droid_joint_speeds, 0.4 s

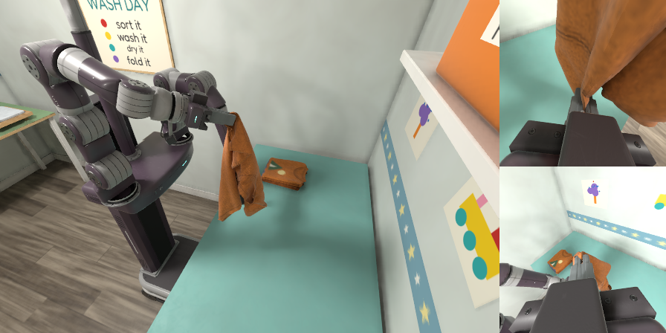R joints 10 -4 -13 123 71 52 -92, 445 -84 1381, 64 66 -41, 72 -69 0, 2. L joints -9 4 70 88 120 43 -159, 455 -6 990, 47 -67 -57, -82 -58 1, 7. Torso joints 769. Base. Camera 673 -588 1662, -25 74 -63, 95 32 0

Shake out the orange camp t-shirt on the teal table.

[0.01, 0.01, 0.00, -0.01, -0.03, 0.00, 0.00, 1.00, 0.02, -0.02, 0.00, 0.01, -0.02, -0.01, -0.01, 0.99, 0.000, 0.000, 0.000, 0.000]
